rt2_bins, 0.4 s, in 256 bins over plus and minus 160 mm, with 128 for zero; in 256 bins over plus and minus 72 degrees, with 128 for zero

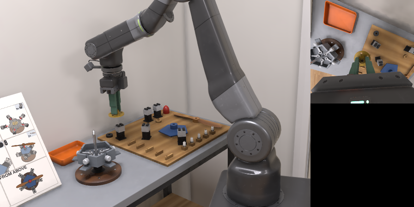R 532 -152 969, 0 -1 -100, 2 -100 1, 18. Base. Camera -26 988 1424, 32 -89 -33, -94 -32 -6

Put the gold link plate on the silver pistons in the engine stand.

0 126 212 155 128 129 136 255 128 128 128
